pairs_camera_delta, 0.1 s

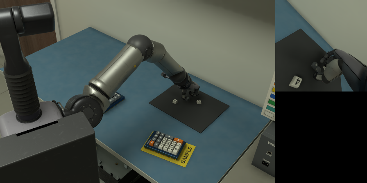R 231 27 1517, -1 78 62, 82 -35 45, 9, tips 14 24 91, 15 54 92, 6 37 62, -8 34 55. Base. Camera 1787, 1 -78 -62

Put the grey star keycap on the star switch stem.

position x=-3 y=+9 z=+10 rotation rx=+0.0 ry=+0.0 rz=+0.1 grip=+1 thumb thumb_x=+0 thumb_y=+0 thumb_z=+0 index index_x=+0 index_y=-1 index_z=+0 middle middle_x=+0 middle_y=+0 middle_z=-1 ring ring_x=+0 ring_y=+0 ring_z=+0 | base forward=+0 left=+0 turn_left=+0.0
